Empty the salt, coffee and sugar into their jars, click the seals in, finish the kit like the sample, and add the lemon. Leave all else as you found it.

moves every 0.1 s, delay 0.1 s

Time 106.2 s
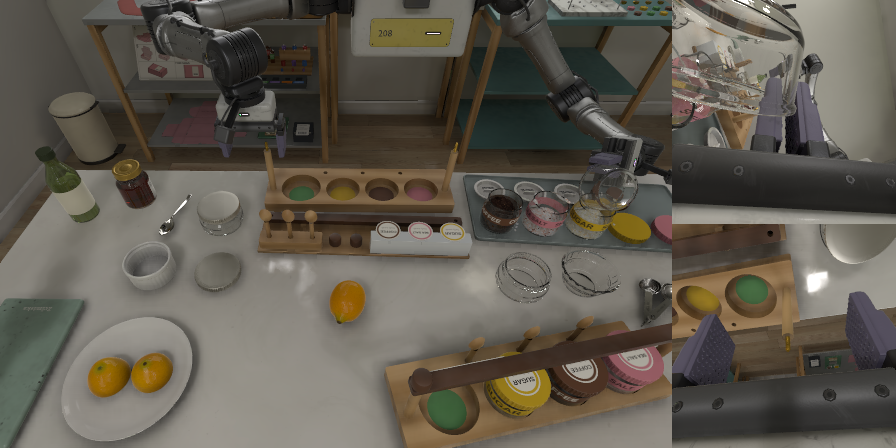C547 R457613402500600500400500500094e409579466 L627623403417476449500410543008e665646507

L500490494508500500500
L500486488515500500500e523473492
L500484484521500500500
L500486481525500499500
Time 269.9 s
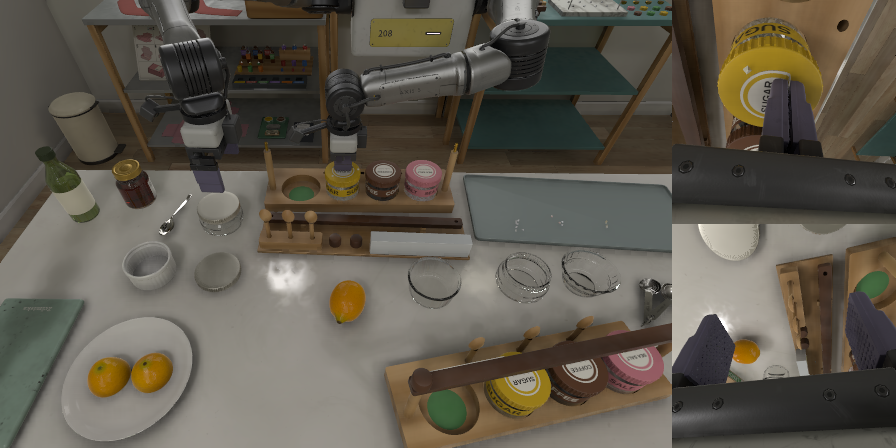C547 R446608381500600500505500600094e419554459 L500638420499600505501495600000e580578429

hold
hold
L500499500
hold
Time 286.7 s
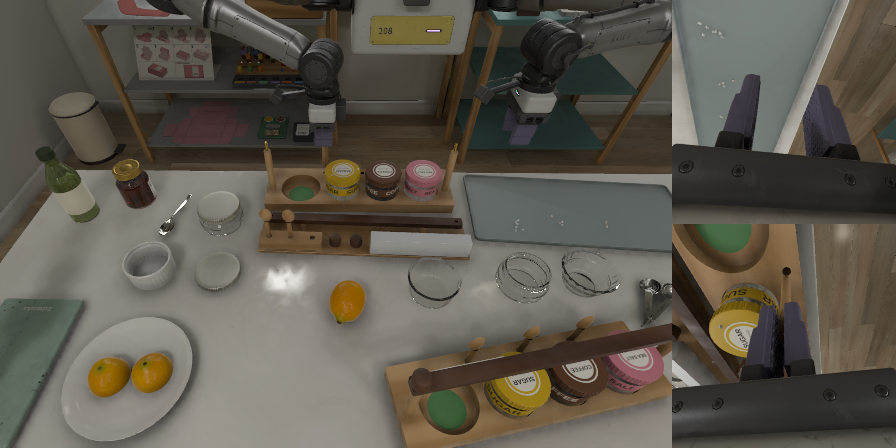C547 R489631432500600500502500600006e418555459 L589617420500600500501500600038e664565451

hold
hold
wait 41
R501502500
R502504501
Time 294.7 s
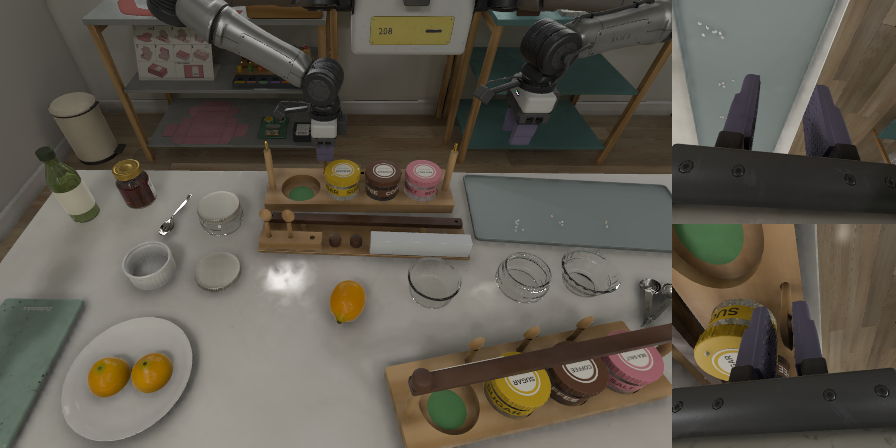C547 R490639432500600500502500600017e420559456 L589617420500600500501500600038e664565451

R499476498
R498469494
R495471484
R492479472e501491502
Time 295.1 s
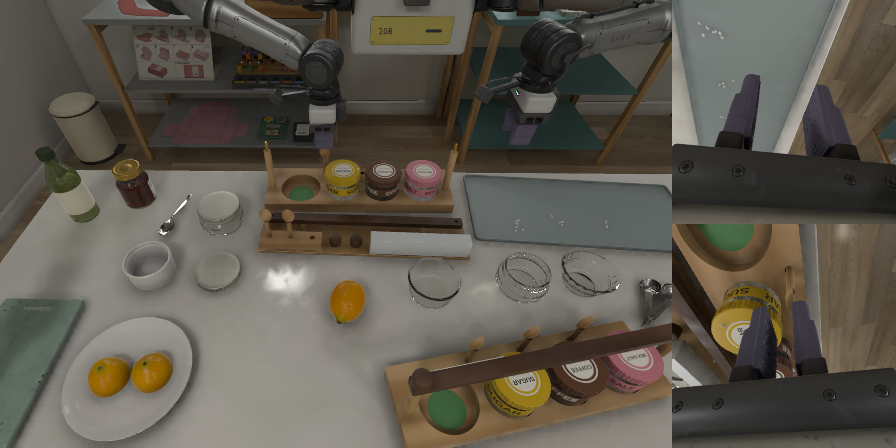C547 R489628430500600500502500600017e418554459 L589617420500600500501500600038e664565451

R488488460500501500500e504495497
R486495451e506499493
R484498447500501500500e511502488
R484499446
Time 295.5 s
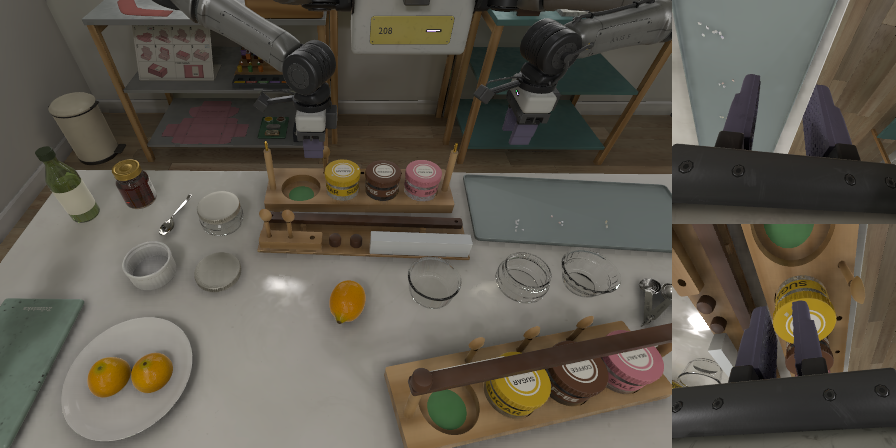C547 R484624412500600500503500600017e420552458 L589617420500600500501500600038e664565451

R484500445499501500500
R484501447
R486504453500501500500
R488508462
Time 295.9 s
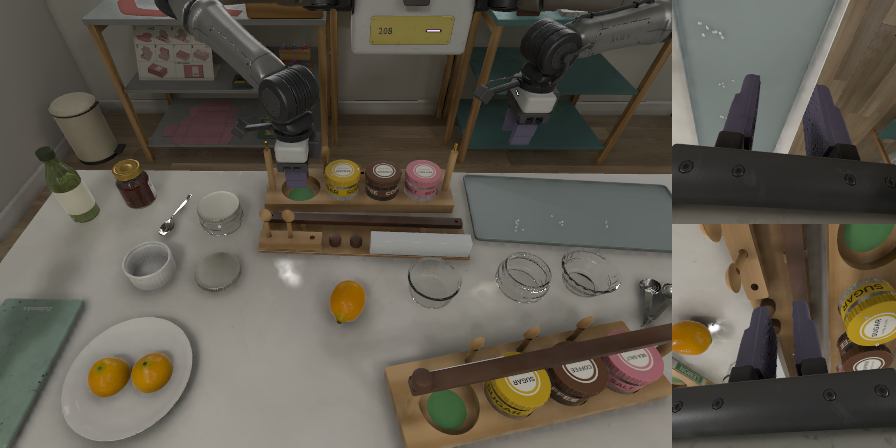C547 R477623389501600500504500600017e426555451 L589617420500600500501500600038e664565451

R492511475
R496511487
R499507495
hold
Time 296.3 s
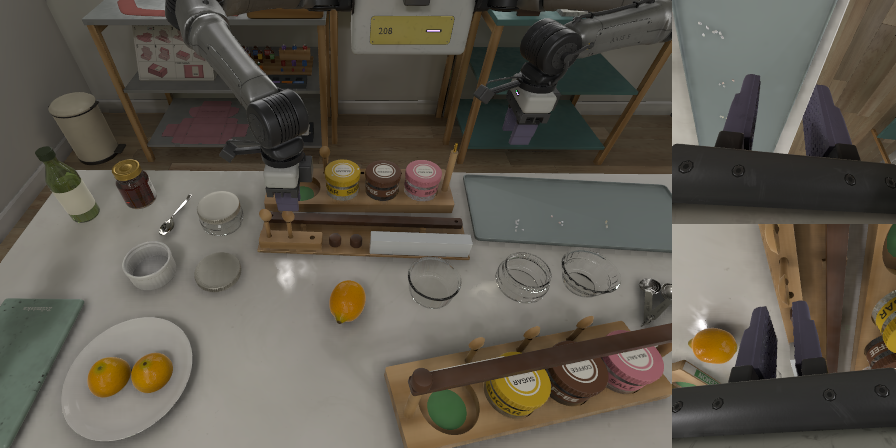C547 R474627379501600500504500600017e431560446 L589617420500600500501500600038e664565451

hold
hold
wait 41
R498507500e501498500
R497514501e500504499
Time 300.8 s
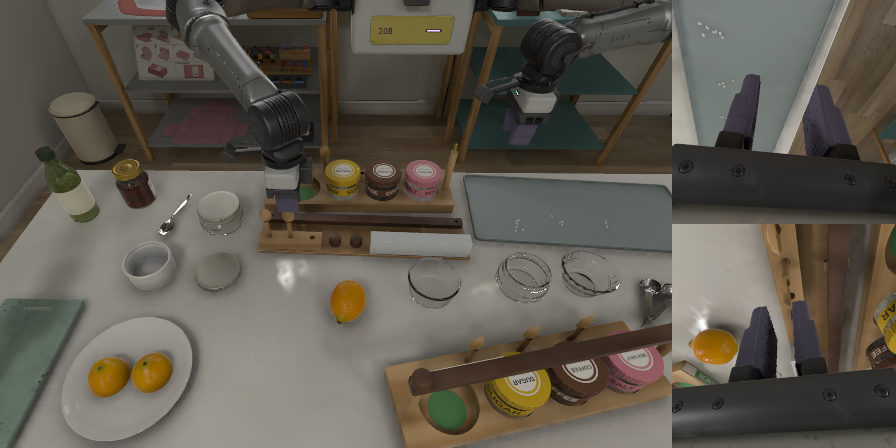C547 R474628379500600500504500600017e431560446 L589617420500600500501500600038e664565451

R497520501e499509499
R497523501
R498518500
R499512500
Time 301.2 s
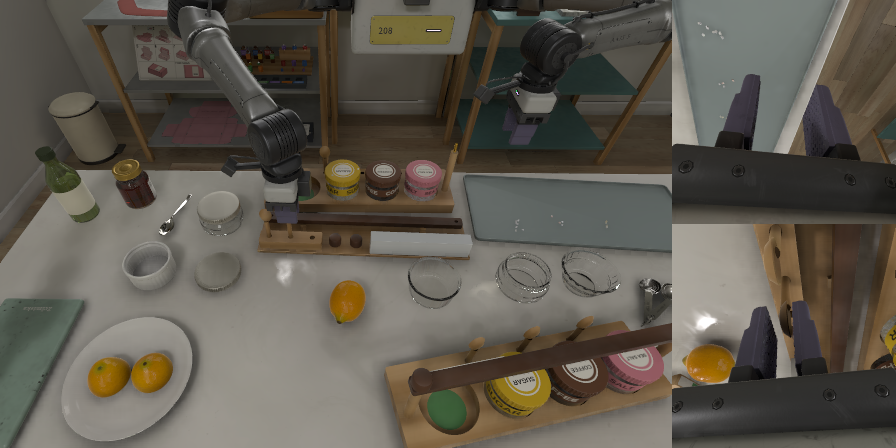C547 R473636380500600500505500600017e432563445 L589617420500600500501500600038e664565451

hold
hold
R500500500499501500483
hold
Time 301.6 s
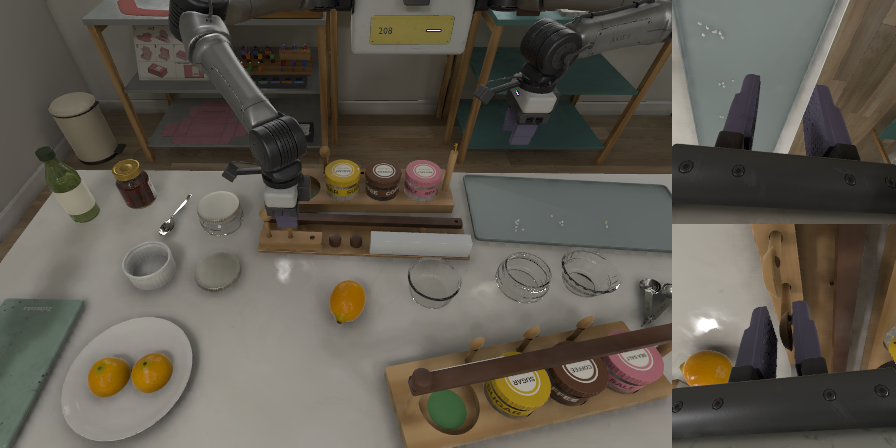C547 R473638380500600500505500600017e432564445 L589617420500600500501500600038e664565451

R500500500500500500500
hold
hold
hold
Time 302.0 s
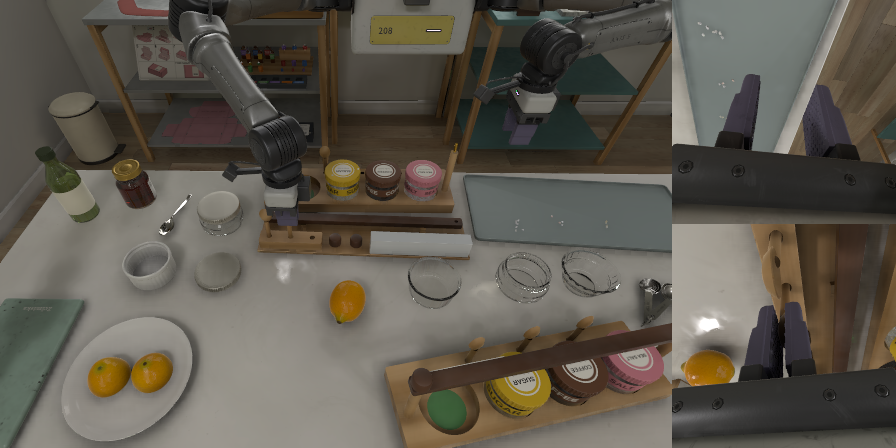C547 R473638380500600499505500600006e432564445 L589617420500600500501500600038e664565451

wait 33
R500499500
R500492500
R501483501
R504473506
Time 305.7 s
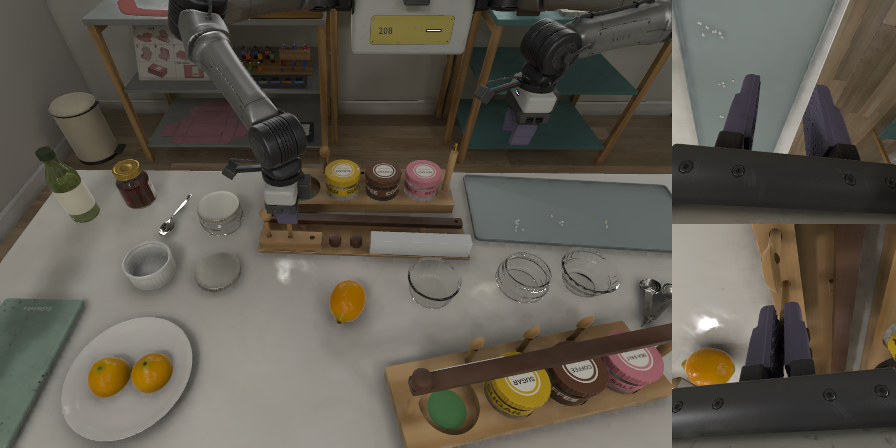C547 R473636380500600500505500600006e431564445 L589617420500600500501500600038e664565451

R510468513
R519470524
R526476534501499500500e495479510
R530480540
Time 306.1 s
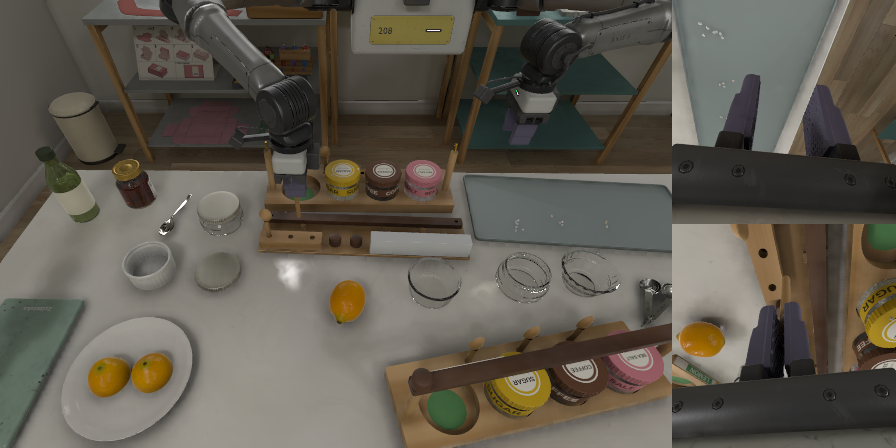C547 R479624387500600499505501600006e429557448 L589617420500600500501500600038e664565451

R532482542500499500500
R533485543500499500500
R534488543
R535493544501499500500e508486499
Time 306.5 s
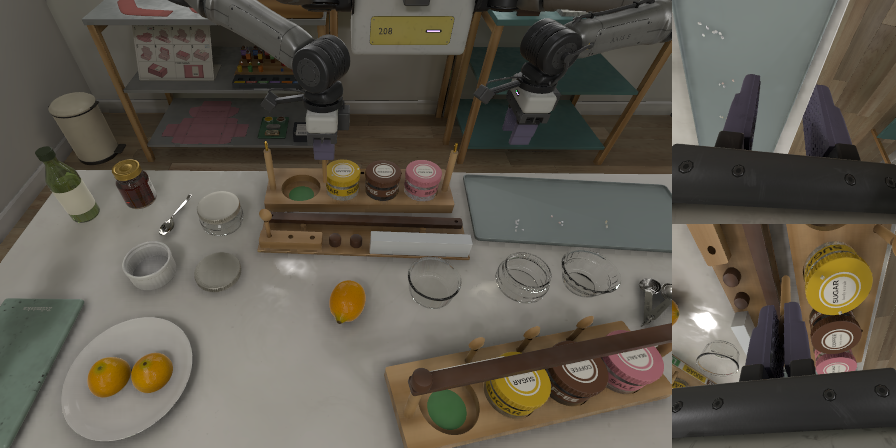C547 R492616406500600499503501600006e428549452 L589617420500600500501500600038e664565451

R534497544e512487496
R532506542e515492492
R529515537
R523528528
